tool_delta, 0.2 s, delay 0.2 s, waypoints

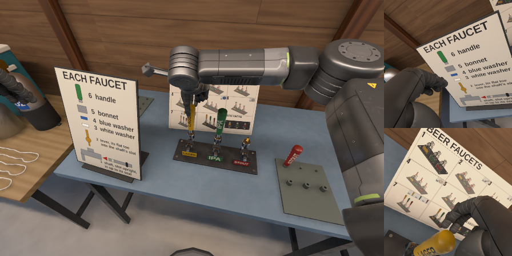R -3 362 453, 0 100 0, 27 0 96, 43, tips 15 18 124, 24 75 125, 6 76 125, -10 42 64, -21 39 58. L -323 197 220, 0 100 0, 16 0 -99, 96, tips 15 12 123, 21 -106 124, 4 -106 125, -13 -107 122, -28 -104 102. Base. Head -9 45. Camera 620, 0 71 70, 100 0 0

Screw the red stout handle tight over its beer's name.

R500501460500500500501t500499500i500501500m500501500r500498502l500500501 L500500500500500500500 B500500500 E497500
